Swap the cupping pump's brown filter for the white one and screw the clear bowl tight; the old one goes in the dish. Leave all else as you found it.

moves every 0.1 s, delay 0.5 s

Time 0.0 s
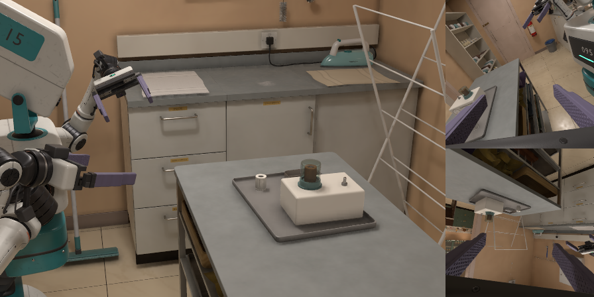C521 R441622541555533577420495560128e376670485 L431632676538530413410533472128e369677742

hold
R500498500 L500498500
R500494500e500494500 L500494500e500494500
R500488500e499488500 L500488500e499488500
R500483500e500483500 L500483500e499483500
R500478500e501479499 L500478500e501479500
R500475500e502476499 L500475500e503476500
R500476500e502476499 L500476500e501477500
R500479500e500479500 L500479500e499479500
R500478500e500479500 L500479500e500479500
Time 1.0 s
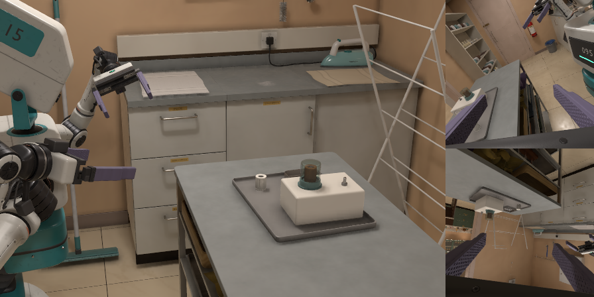C521 R441618541555533577420495560128e376667485 L431628676538530412410533472128e369674742

R500478500e500479500 L500478500e500479500
R500479500e499479500 L500479500e500479500
R500480500e499480500 L500479500e500479500
R500480500e500480500 L500480500e500480500
R500480500e500480500 L500480500e500480500
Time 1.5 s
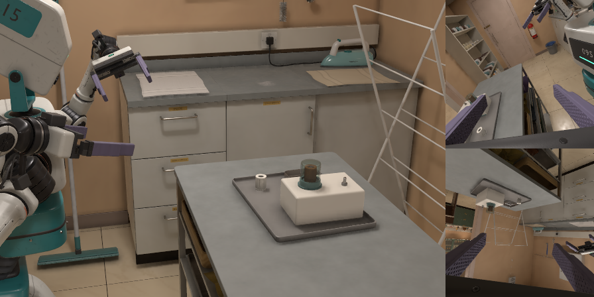C521 R441606541555533577420495560128e376654485 L431616676538530413410533472128e370661742

R500481500e500481500 L500481500e499481500
R500480500e500481500 L500481500e499481500
R500481500e499481500 L500481500e499481500
R500482500e499481500 L500481500e500481500
R500483500e500482500 L500482500e500482500
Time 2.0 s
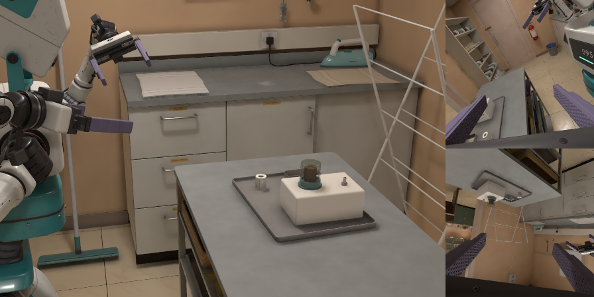C521 R441595541555533577420495560128e376642485 L431604676538530413410533472128e370650742

R500484500e499484501 L500485500e499484499
R500489500e497488502 L500489500e497488499
R500495500e497494502 L500495500e497494500
hold
hold
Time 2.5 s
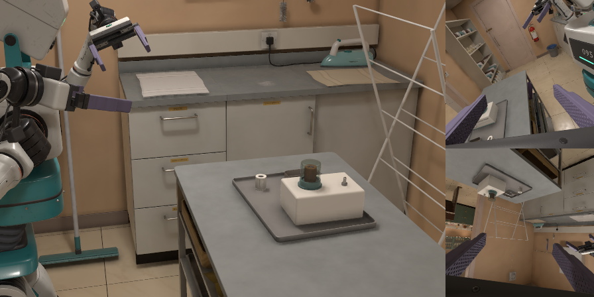C521 R441584541555533577420495560128e376631485 L431593676538530413410533472128e370639742

hold
hold
hold
B506500496
B517500488
B531499479
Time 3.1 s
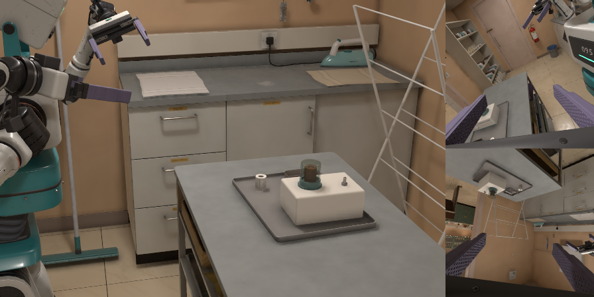C521 R441579541555533577420495560128e375626486 L431589676538530413410533472128e369634742

B543499471
B552499465
R501500500 B558498462
B560498461
L501500499 B557498461
B551498465
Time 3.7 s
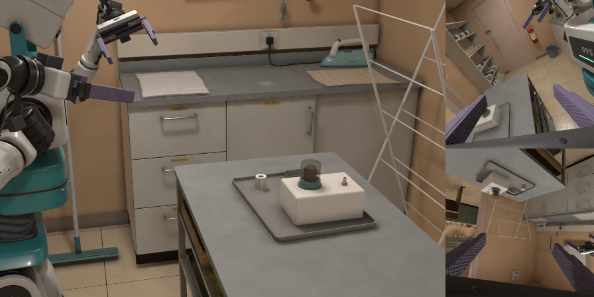C521 R445579540558533575422495563128e378626487 L439588676535530411409533475128e380634744

B543498471
B532499479
B518500487
hold
R497499500
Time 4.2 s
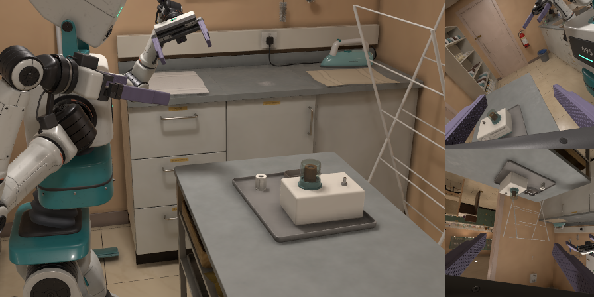C521 R464579538568533565432495573128e389626495 L478589673522530407406533489128e429634748

B496499503
B491499507
B491499506
hold
hold
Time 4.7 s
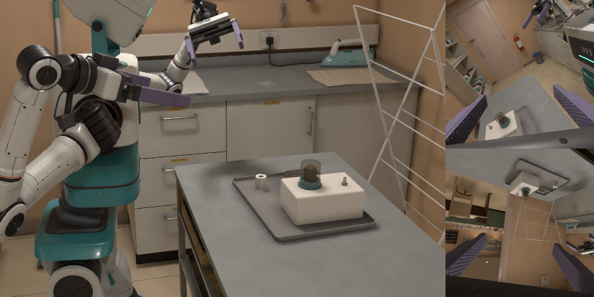C521 R473579536572533561437495578128e395626498 L497589669515530406406533496128e452634748

hold
hold
hold
hold
hold
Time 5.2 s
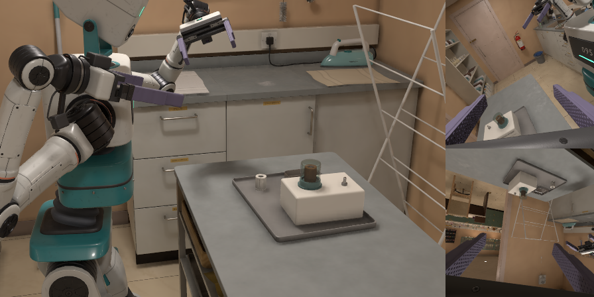C521 R470579536572533562436495577128e394626497 L491588669517530406406533494128e447634748

hold
hold
hold
hold
hold
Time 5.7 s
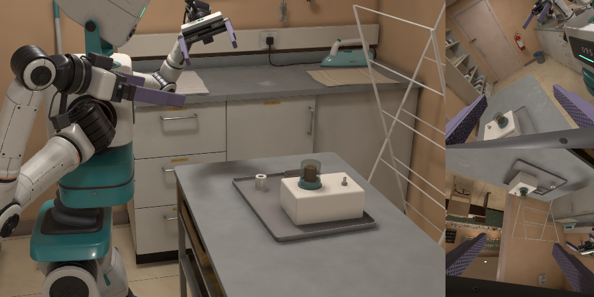C521 R471579536572533562436495577128e394626497 L492589669516530406406533494128e448634748

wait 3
B498500501
B496500503
B494500504
B495500503
R503502502501501502500 L501502500501499501497 B502500499
R514508507503503508500 L506507499503497504500
R527515512506506516493 L512512498504495508492
R536520518509510523500 L513517498506491511500
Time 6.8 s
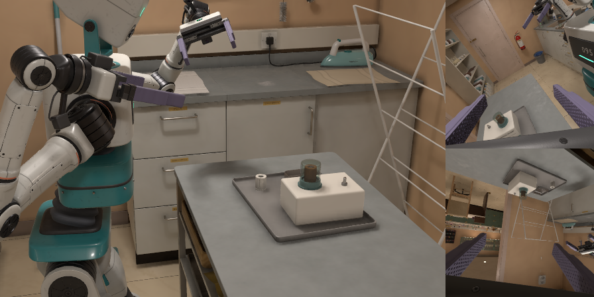C521 R470579536571533562436495576128e394626497 L491589670517530406406533494128e446634748

R541524521511513527489 L514520497508488512490
R545527523511515528500e520461488 L517522497509487513500
R546527523510517528485e533462488 L518522498508487513494e502492502
R544526524510518527500e546465488 L517521498508487512500e506489500
R541525524509518524495e554477490 L515520498507487511495
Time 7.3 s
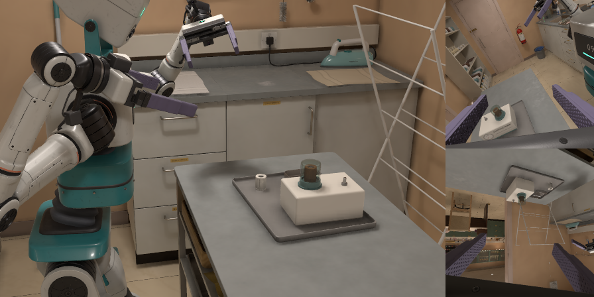C521 R478584540569541560443479580128e393622496 L495592669520536409404525489120e446632748

R533520521507516519500e556489494 L513516498506488509500
R526516518504514515500 L510513499504490507500
R522514516504513514496 L508511499504492505495
R523516518505514514500e582532511 L510512499504491506500
R526518521504516515500e580526521 L512514498504490507500
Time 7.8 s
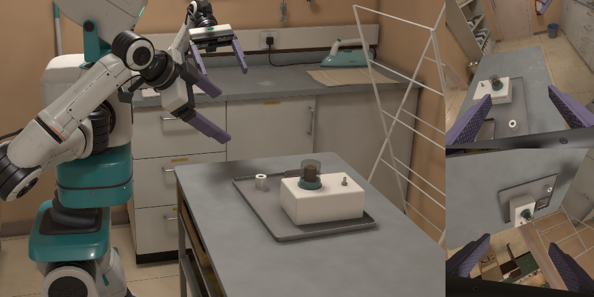C521 R502598552557565551490444582108e408601490 L503604667529556423405506468104e447626750

R526518524503518516496e569513528 L512516499505489507495
R527521529503521518500 L513517500506486507500
R529525534503524520495e555498536 L514519499506484508495
R530527538502526521500e546487535 L516520498506483508500
R529526539501527520496 L517520499505483507494
